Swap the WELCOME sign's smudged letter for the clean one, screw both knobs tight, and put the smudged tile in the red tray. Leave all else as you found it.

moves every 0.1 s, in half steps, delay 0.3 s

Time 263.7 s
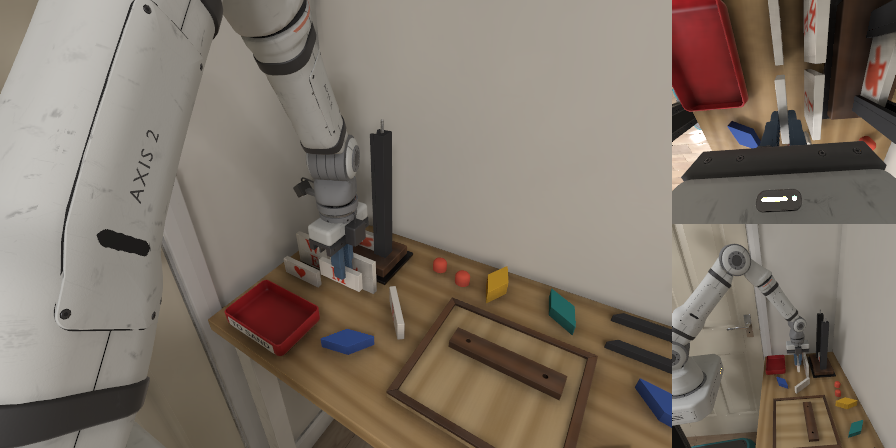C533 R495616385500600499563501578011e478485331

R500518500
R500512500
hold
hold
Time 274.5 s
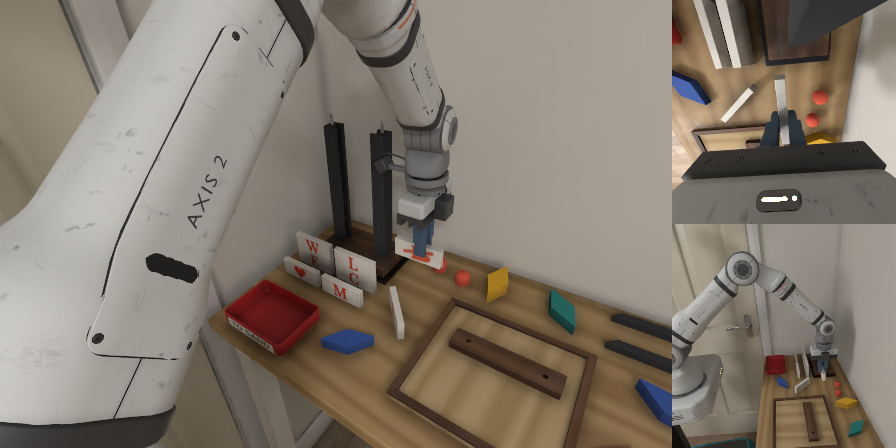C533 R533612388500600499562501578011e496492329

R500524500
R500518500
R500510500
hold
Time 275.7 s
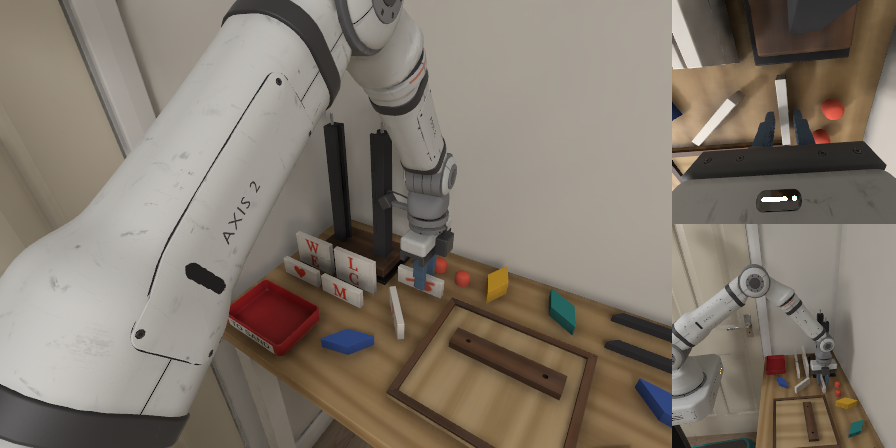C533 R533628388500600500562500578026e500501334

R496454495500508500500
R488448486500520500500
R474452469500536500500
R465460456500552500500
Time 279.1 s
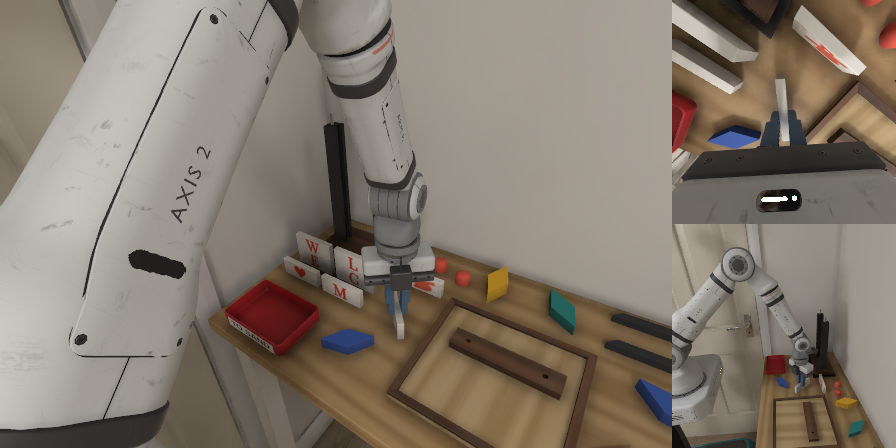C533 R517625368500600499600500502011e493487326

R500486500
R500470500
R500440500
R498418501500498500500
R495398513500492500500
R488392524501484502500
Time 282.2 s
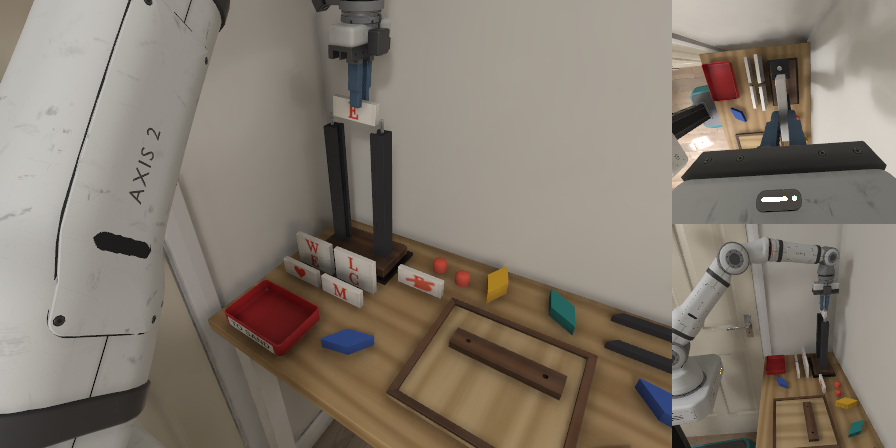C533 R508548418493600505563500578011e480483328

R500514500
R500516500
R501514497
R505508496
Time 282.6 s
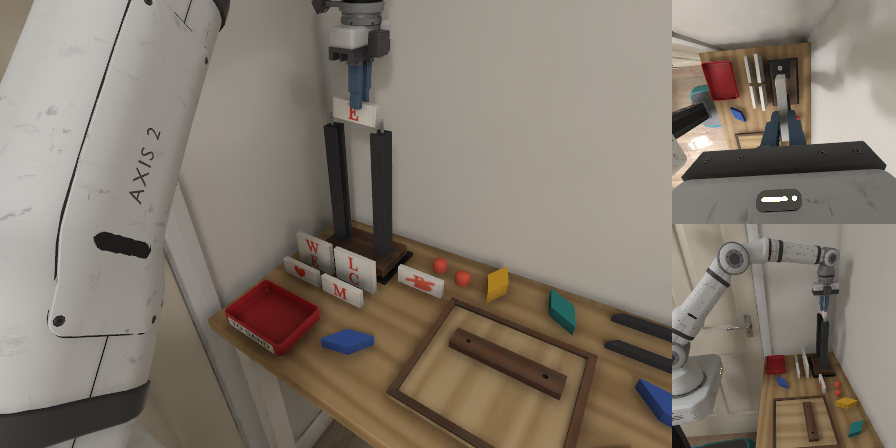C533 R508549418493600505562500578011e480483328

R503506497498500496500
R500512500494500492500
R498518501491500489500
R498520501492500490500
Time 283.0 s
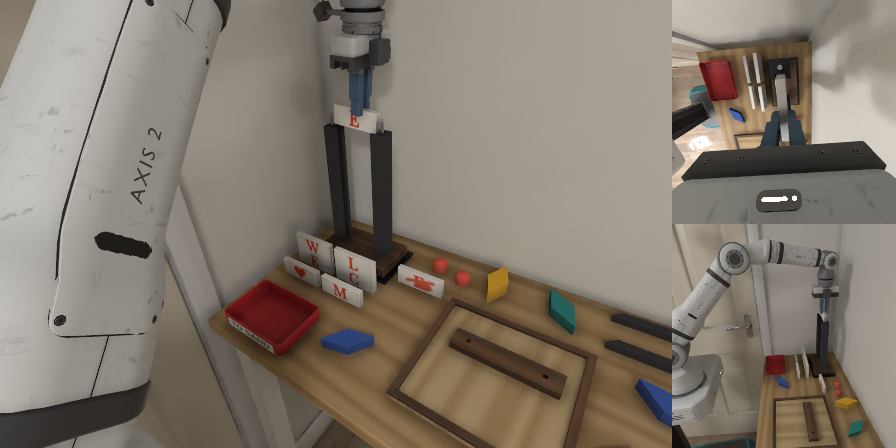C533 R508551418493600505562500578011e480483328

R498522501
R500530500
R500552500
R499572498
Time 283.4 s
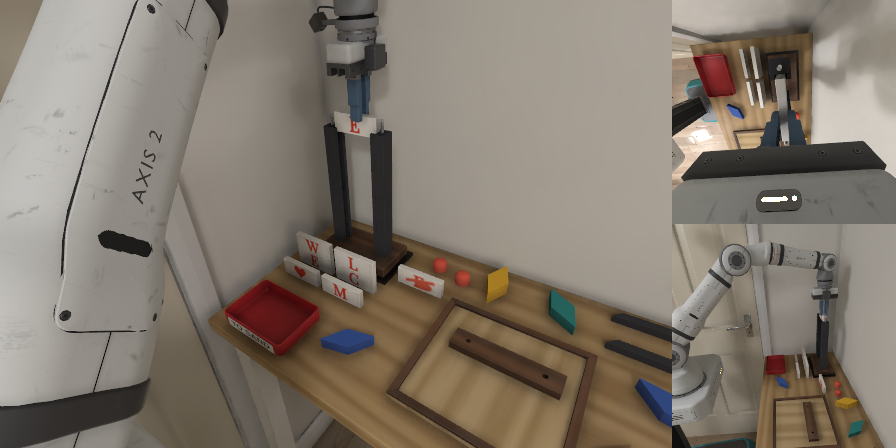C533 R508554418499600501562500578011e479485330

R499584498
R499582498
R499566498503500497500
R499554498506500493500
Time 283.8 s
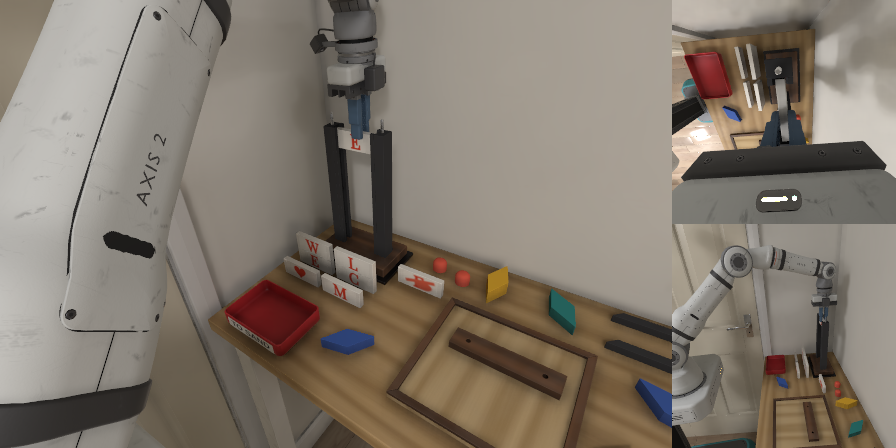C533 R508564418500600500562500578011e479486332

R500546500514500488500
R500548500521500483500
R500546500522500480500
R500546500519500483500
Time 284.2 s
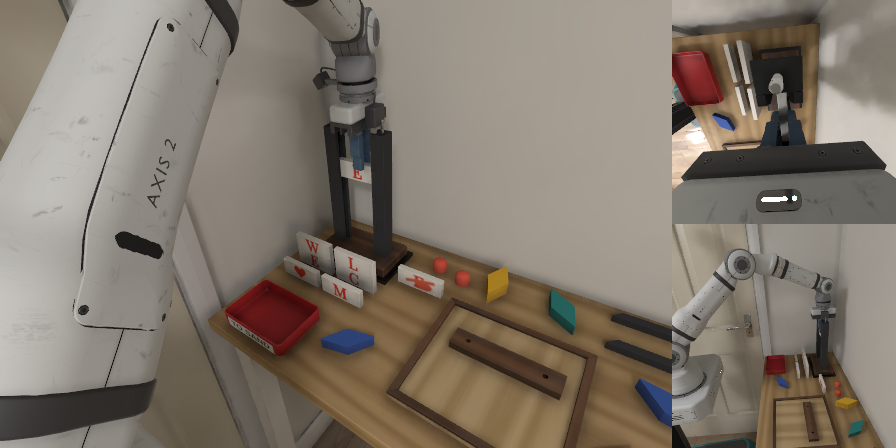C533 R507579418502600502563497578011e479488334

R499556498511498489500
R499568498505498496500
R499584498
R499590498
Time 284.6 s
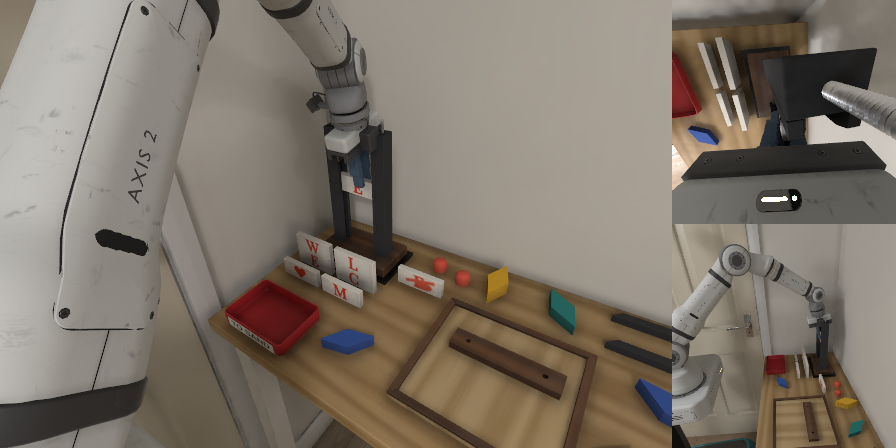C533 R507586418512598514562481577012e477485331

R499590498
R499586498
R499572498
R499556498
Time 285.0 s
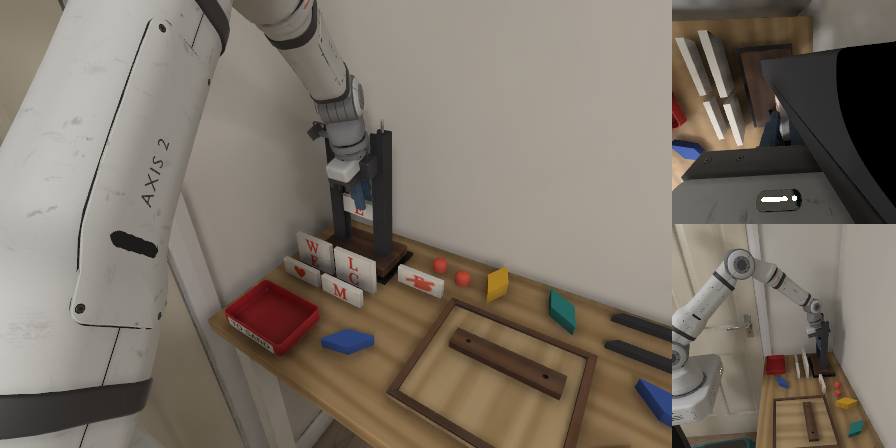C533 R507601418515597518561477576012e478489335

R499538498
R499528498501498497500
R499520498
hold
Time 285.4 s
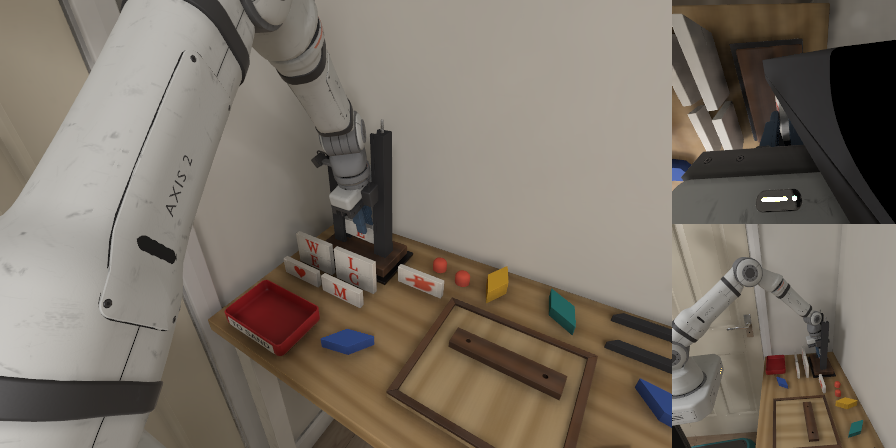C533 R507613418514597518561477576012e479496340

hold
hold
R499506498500500500514
hold
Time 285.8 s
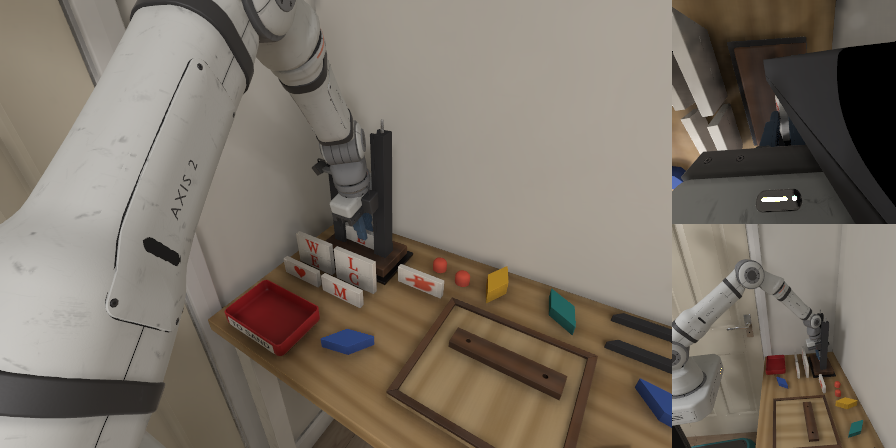C533 R507617418515597518561477576012e480498341

hold
R501500502
hold
hold
R499492498
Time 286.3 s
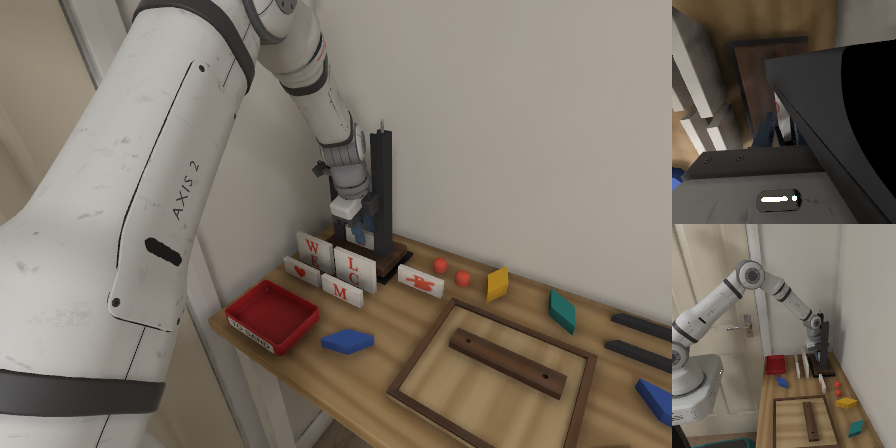C533 R507618418515597518561477576026e480498342

R497480497
R491470489
R480468478
R467474455
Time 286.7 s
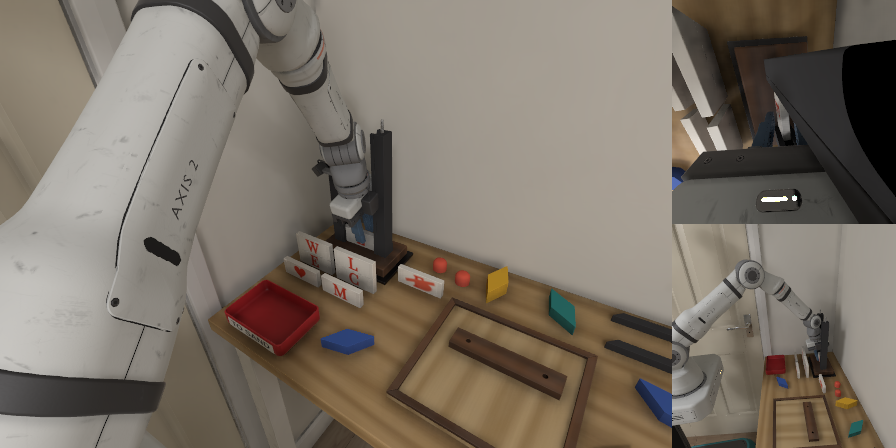C533 R507617418515597518561477576026e480498341

R450484432498500501500
R447488412492500506500
R458484398482500514500
R475482402477500518500
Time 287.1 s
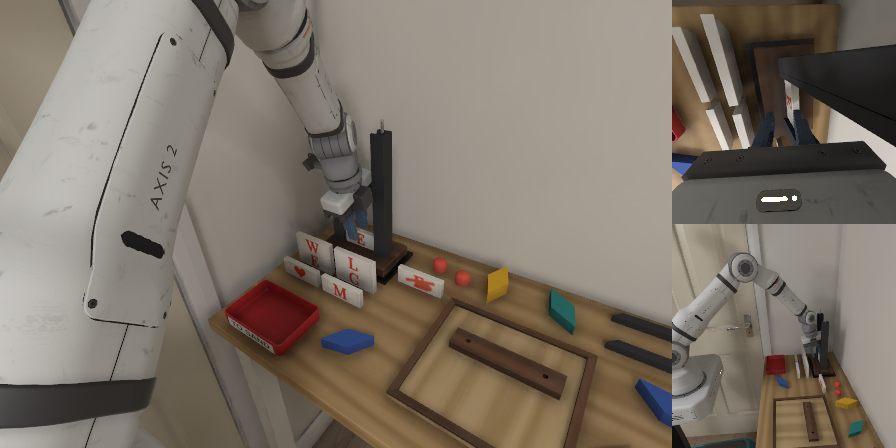C533 R502612412515597518561476576026e477491337

R487482417478500520500
R492496443483500516500
R496518465489500509500
R499534483493500505500
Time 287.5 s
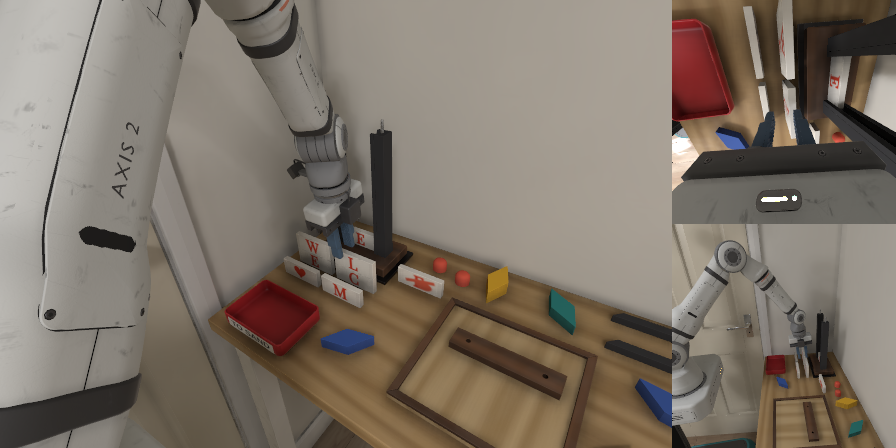C533 R496609394508599509562488578026e474482329

R501538493
R501528497
hold
hold
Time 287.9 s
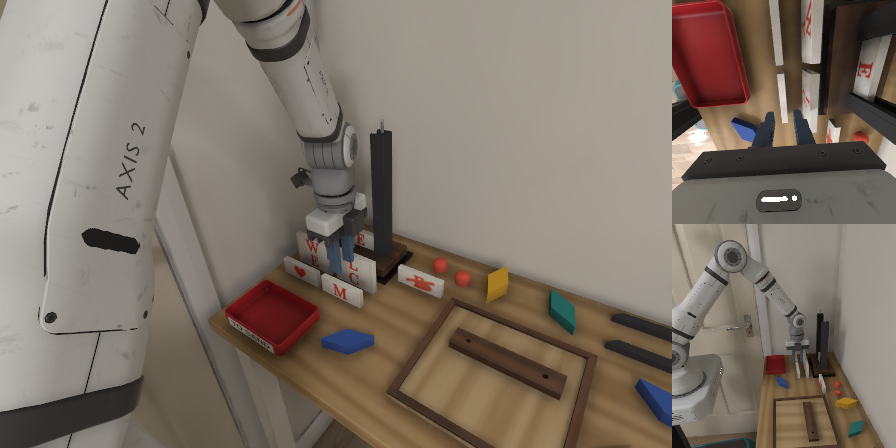C533 R495612386501600500562500578026e477482328

hold
R500500500
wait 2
R500508500
R500520500
R500536500
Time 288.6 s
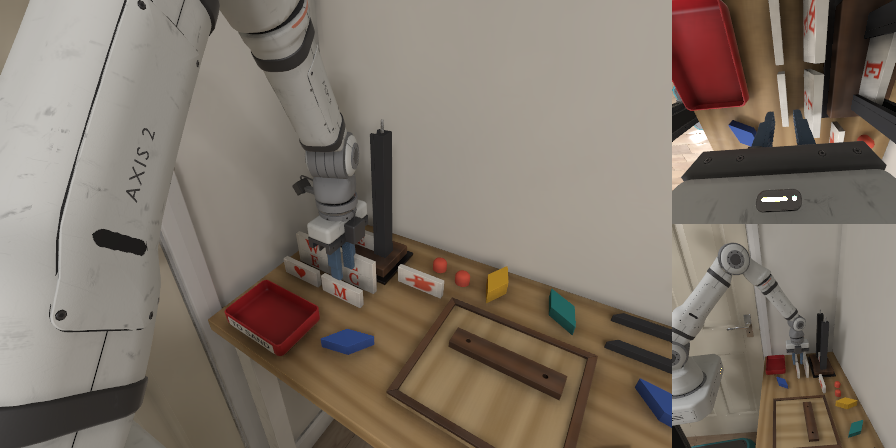C533 R495615385500600500563500578026e477484330

R500544500
R500540500
R500528500
hold
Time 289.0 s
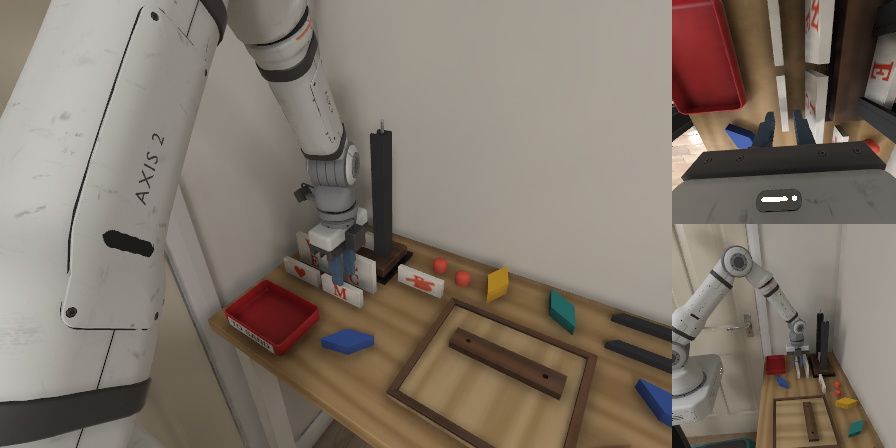C533 R495619385500600500563500578026e478486332

R500504500
hold
R500500500500500500474
hold
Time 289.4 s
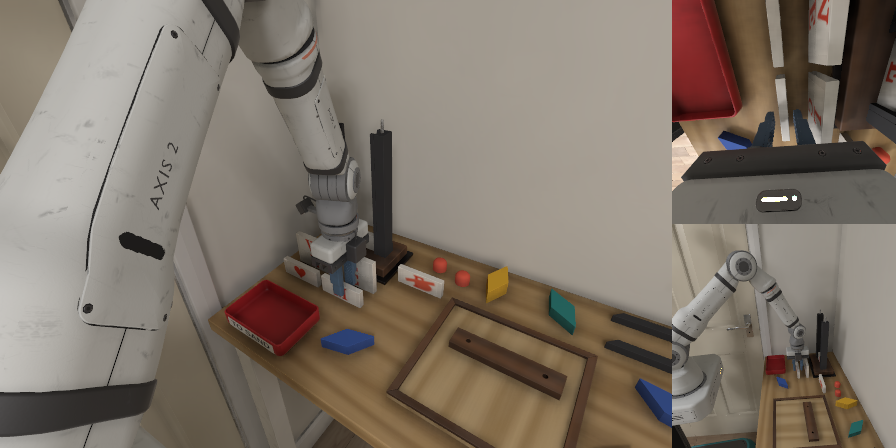C533 R495625385500600500563500578026e479490335

hold
hold
hold
hold
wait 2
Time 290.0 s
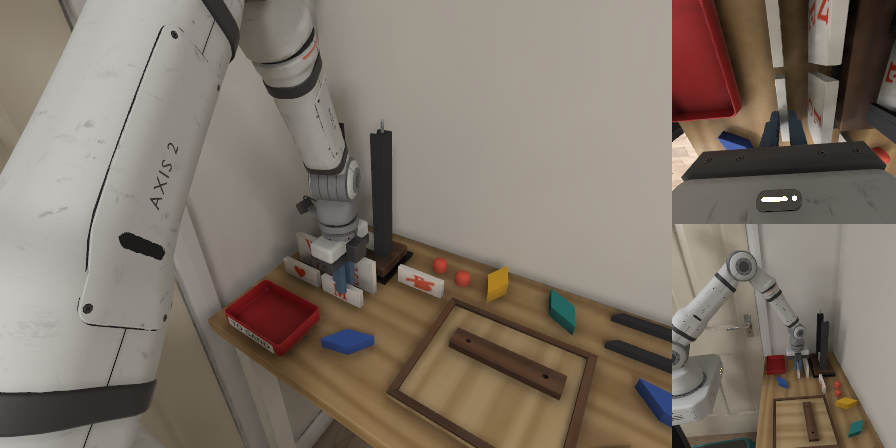C533 R495625385500600500563500578012e479490335

R500486500
R500468500
R500436500
R500412500
R502392510
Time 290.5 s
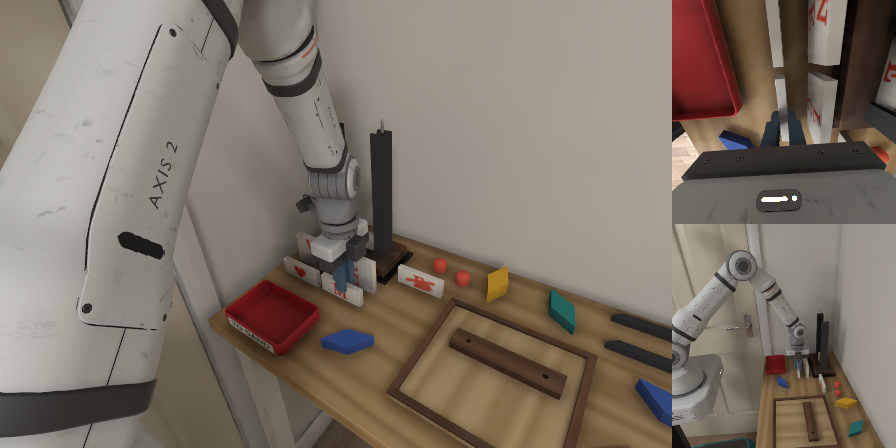C533 R495624385500600500563500578011e479489335

R505384517501500502500
R507382527
R507382532502500504500
R507384538502498504500
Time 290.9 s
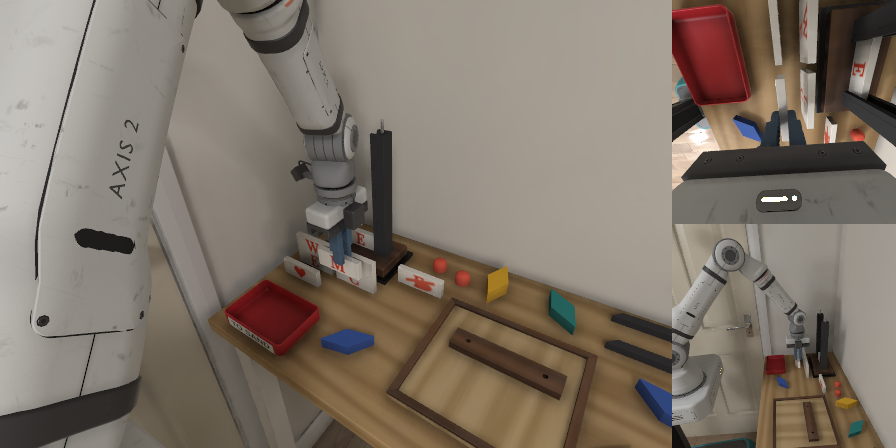C533 R495605387500600500563500578011e476481327

R510386539503498503500
R511386543503500503500
R511386543504500505500
R512388545
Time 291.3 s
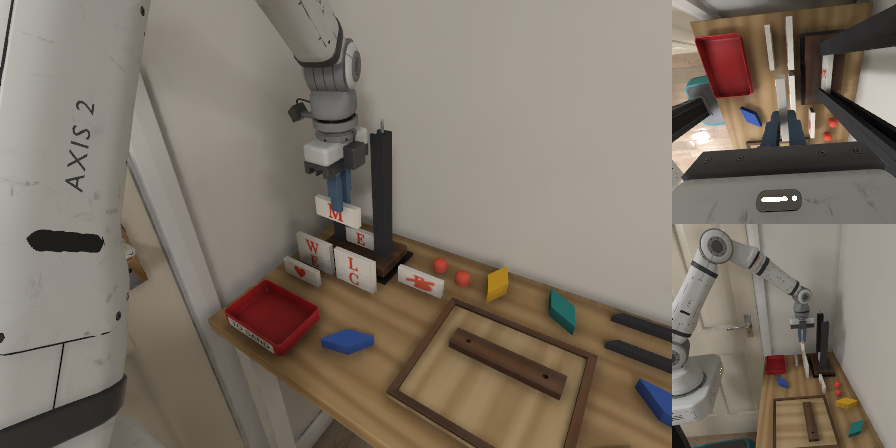C533 R496582394498600501562500578011e474474318

R513392547503500503500
R517404551503500503500
R523420556502500504500
R531458554502500504500
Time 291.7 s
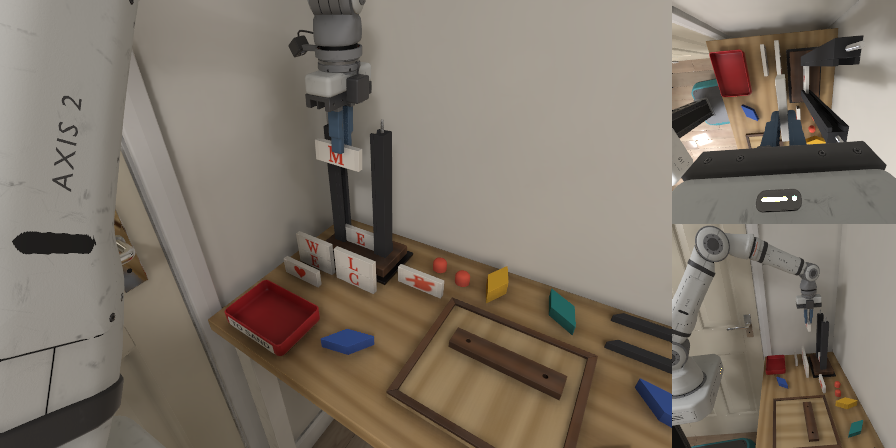C533 R499559402496600503562500578011e474472316

R533494549
R531516539
R525516529
R512510514
